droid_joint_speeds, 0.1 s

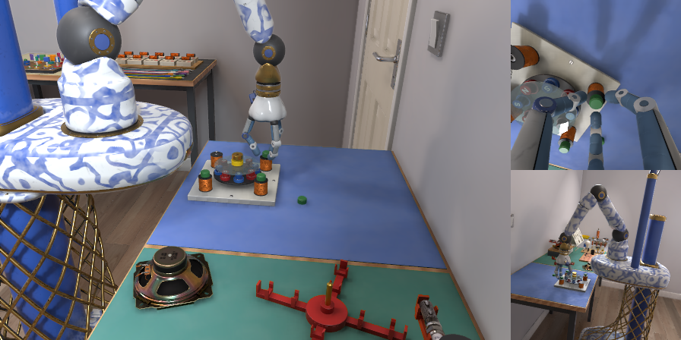R joints -50 39 -21 122 34 24 2, 382 203 65, 0 0 -100, 100 0 0, 32, tips 0 -24 146, 21 12 146, -21 12 146. Torso joints 580. Base. Camera 457 -748 471, -10 90 -44, 99 11 1

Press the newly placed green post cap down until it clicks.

[-0.12, -0.14, -0.16, -0.04, -0.14, 0.21, 0.13, 0.77, 0.000, 0.000, 0.000, 0.000, 0.000, 0.000, 0.000, 0.000, 0.000, 0.000, 0.000, 0.000, 0.00]
